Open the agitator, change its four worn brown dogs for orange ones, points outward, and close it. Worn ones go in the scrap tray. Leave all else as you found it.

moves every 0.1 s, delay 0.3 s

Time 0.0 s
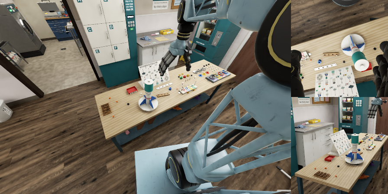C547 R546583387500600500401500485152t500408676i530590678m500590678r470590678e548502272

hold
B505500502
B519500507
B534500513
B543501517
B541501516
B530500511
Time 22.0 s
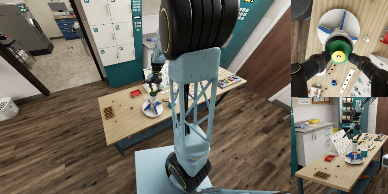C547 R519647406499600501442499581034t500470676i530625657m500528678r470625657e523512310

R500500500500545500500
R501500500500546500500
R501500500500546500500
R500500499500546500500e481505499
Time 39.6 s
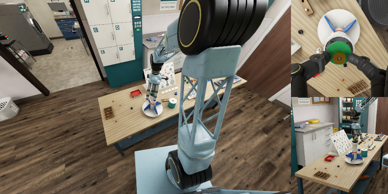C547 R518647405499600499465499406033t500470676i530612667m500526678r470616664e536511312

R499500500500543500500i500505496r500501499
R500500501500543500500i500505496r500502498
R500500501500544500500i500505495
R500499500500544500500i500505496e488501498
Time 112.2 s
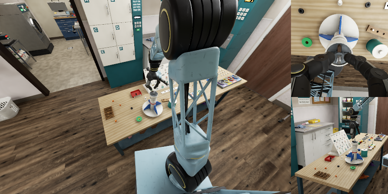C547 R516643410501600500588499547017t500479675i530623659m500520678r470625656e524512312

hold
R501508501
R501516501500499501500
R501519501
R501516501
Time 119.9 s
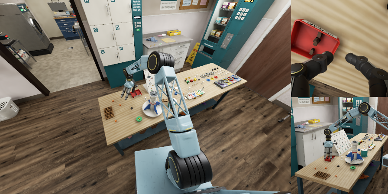C547 R457697446499600499446498416024t500475676i530621660m500523678r470621661e521566373

R476500440499461499500i500505496r500503497
R476500440499461500500
R477500441499461500500i500503497r500503497
R477500440499461500500r500503497
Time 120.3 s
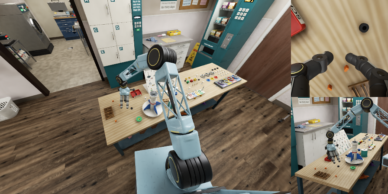C547 R447697420500600500503500400024t500475676i530621660m500523678r470620661e520557367

R476500440499460500500r500503497
R477500441499460500500r500507494
R477500442499462500500
R480507450499467500500
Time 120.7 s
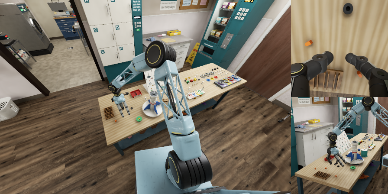C547 R437697394500600500558500418024t500475676i530625657m500523678r470618663e518552363

R485515462499474500500r500503497
R492522479499486500500
R497523491499495500500
R500516498
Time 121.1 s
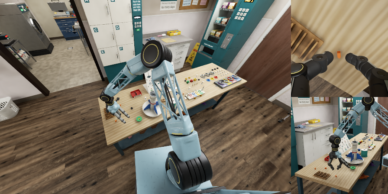C547 R428699372501600500591500459024t500475676i530625657m500523678r470624657e514551361

R500507500
R500502500
hold
hold
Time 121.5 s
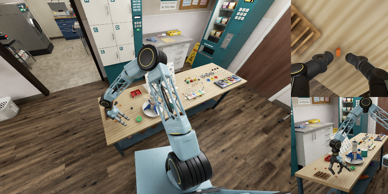C547 R427706368501600500595499467024t500475676i530625657m500523678r470625657e509556362

hold
R499507499
R498514498500499500500
R498517499
R499514500
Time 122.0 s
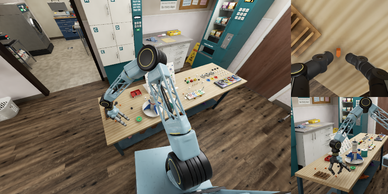C547 R426707368501600499594499467024t500475676i530625657m500523678r470625657e509556363

R500509499
hold
R502504499500500499500t500498501
hold
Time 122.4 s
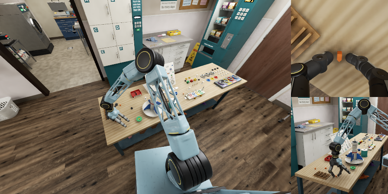C547 R426712367501600499595499468024t500475676i530625657m500523678r470625657e506560364

Rt500498501
R501502500t500498501
R501501500t500500501m500499500
R501500500t500504500m500495500
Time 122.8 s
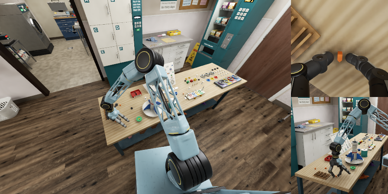C547 R426713368500600500595500468023t500476675i530625657m500523678r470625657e506559364

hold
Rt500505500m500495500
Rt500505500m500495500
Rm500495500
Rt500505500m500495500
Rt500505500m500495500
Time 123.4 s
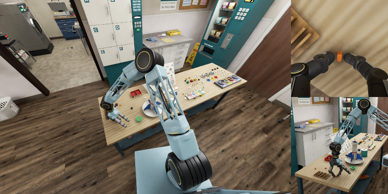C547 R426712368500600500595500468017t500478676i530625657m500519678r470625657e506559364

Rt500505500m500495500
Rt500502499i500499501m500496498r500499501
Rt500504498i500495504m500492496r500495504
Rt500507496i500493506m500488494r500493506
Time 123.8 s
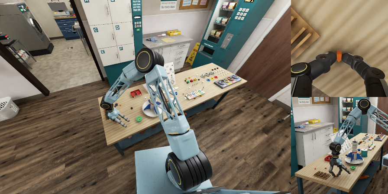C547 R426712367501600500595499468007t500483676i530625657m500514678r470625657e506559364

R500499500t500507497i500493506m500489495r500492506
R500487499t500507497i500492506m500489495r500492506
R501472500i500492506r500492506
R505461502500502500500i500492506r500492505
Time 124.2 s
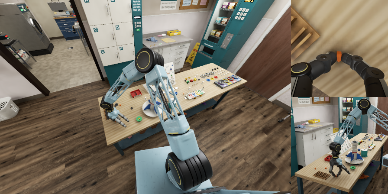C547 R426712367501600500595499468005t500483676i530621660m500512678r470621660e506560364

R511457505500507500500i500492505r500492505
R525458512500518500500i500492505r500492505
R539460519500530500500i500492505r500492505
R548463523499536500500i500492505r500492505
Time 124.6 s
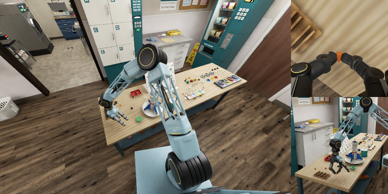C547 R427703368501600500594499467005t500484675i530612667m500512678r470611667e510553361

R550464524499537500500r500492504
R551464524500537500500
R551464524500537500500
R550464524499537499500r500497501
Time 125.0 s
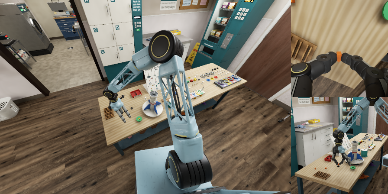C547 R441685375500600500575500434005t500484675i530603673m500512678r470602673e524539352

R550464524499537499500
R550464524500536499500
R550464524500536500500
R550464524500537500500
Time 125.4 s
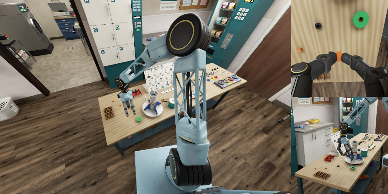C547 R462670385500600499530500405005t500484675i530599675m500512678r470596676e538526340

R550464524500537499500
R550464523499537499500
R551467524499537499500
R553475526500538499500
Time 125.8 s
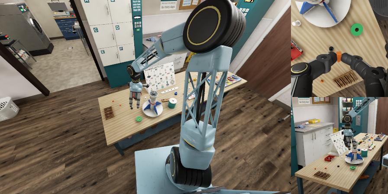C547 R481657394499600499483499402005t500484675i530599675m500512678r470594676e547517326

R551484524500536499500
R536498517500526500500
R519510510500514500500
R507512504500506499500
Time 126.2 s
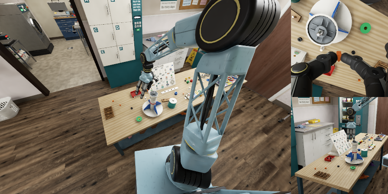C547 R505641406499600499428499431005t500484675i530599675m500512677r470594676e550513317

R503506502
hold
hold
hold
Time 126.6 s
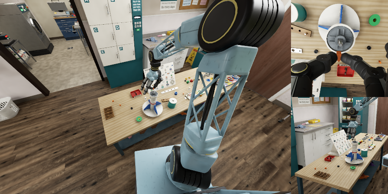C547 R516643411499600499412498452005t500484675i530599675m500512677r470594676e552513319

hold
hold
R499500499
hold
hold
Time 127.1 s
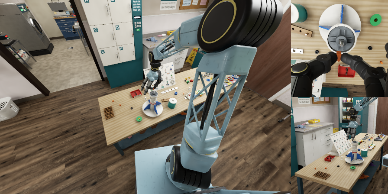C547 R516643411499600499412499452005t500484675i530599675m500512677r470594676e552514319

hold
R498507499503501496500
R496514497505502491500
R495517497506502489500
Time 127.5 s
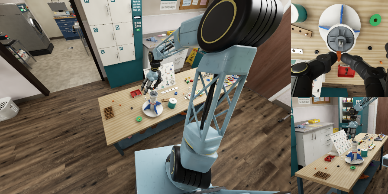C547 R516643411499600499412499452005t500484675i530599675m500512677r470594676e552513319

R497516498505501490500
R499511499504500493500
R499508499502500496500
R499504500501500498500
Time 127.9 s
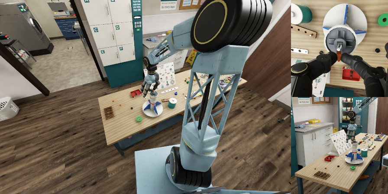C547 R515649410511599506412512455005t500484675i530599675m500512677r470594676e548514319

R500502500
R500501499500498500500
R499501498500496500500
R499501498500495500500
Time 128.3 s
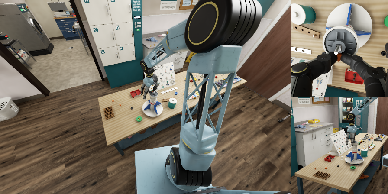C547 R515652410516598508412518455005t500484675i530599675m500512677r470594676e544514321

R498501498500494500500
R499501499500495501500
R500502500499498502500
R502503501497502505500
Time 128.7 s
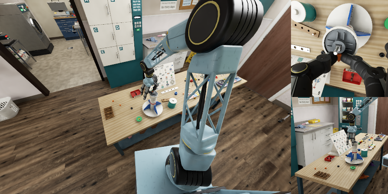C547 R514652409516598509415518450005t500484675i530599675m500512677r470594676e544514320

R503502502495504507500
R504502502495506510500
R504502502495506510500
R503502502496504507500
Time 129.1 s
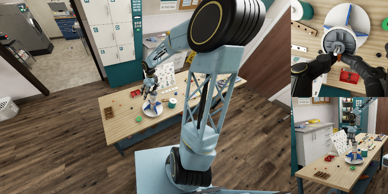C547 R514653410511599507415513449005t500484675i530599675m500512677r470594676e546514321

R502502501498502503500
hold
hold
R500501500t500505498m500492497
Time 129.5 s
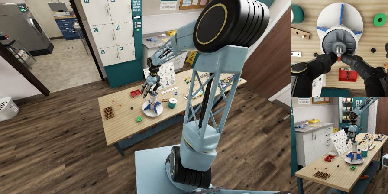C547 R515653410500600500411500454005t500484675i530599675m500512677r470594676e551516323

R500500500500499500500t500502499m500497499
Rt500499500m500501500
hold
Rt500499500m500501500
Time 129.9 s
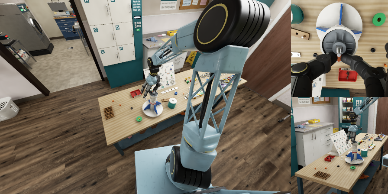C547 R515653410500600500411500454005t500483675i530599675m500512677r470594676e552516323

Rt500499500
Rt500497500m500502500
R501498500t500497500m500502500
R500486500t500497500
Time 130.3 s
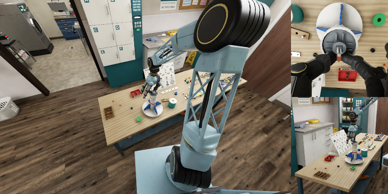C547 R515653410500600500411500454008t500482675i530599675m500514677r470594676e552516323

R498474500
R489468501t500495500i500510494m500506500r500511494
R477473503499501501500i500514491m500507500r500520489
R461496505i500515490r500520489
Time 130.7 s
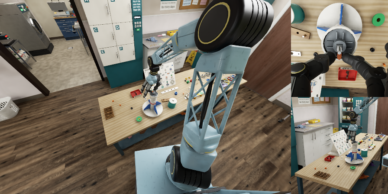C547 R515649410500600500411500454013t500479675i530599675m500516677r470594676e552515322

R450520506500501500500i500514490r500515490
R445534507500501500500i500513490r500512491
R446537506500502500500r500509493
R448538506r500506495
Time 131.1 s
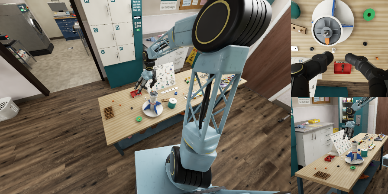C547 R503643412499600500411499455023t500475675i530613666m500522678r470614666e549514321

R447538506i500503498r500502498
R446538506501501501500
R447538506501502501500r500503497
R447538506
